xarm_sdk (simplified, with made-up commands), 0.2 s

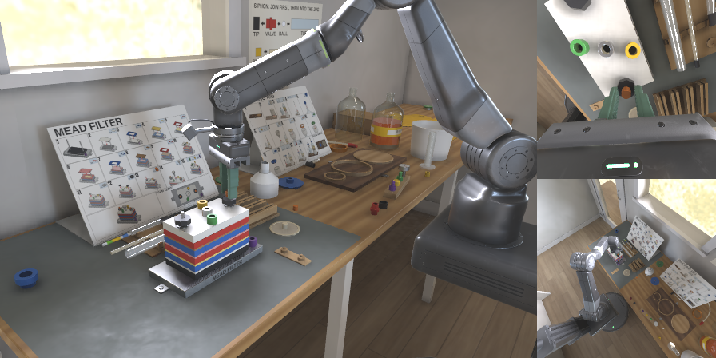R 524 348 158, 0 0 -100, 94 -34 0, 25. Base. Camera -84 972 522, 58 -73 -36, -78 -63 3
arm.set_servo_cartesian([523.7, 348.2, 158.5, -179.8, 0.1, 70.0])
arm.set_gripper_position(192)
base.move(0.0, 0.0, 0.0)

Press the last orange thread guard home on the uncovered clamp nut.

arm.set_servo_cartesian([523.9, 348.1, 165.4, -179.8, 0.1, 70.0])
base.move(0.0, 0.1, 0.0)
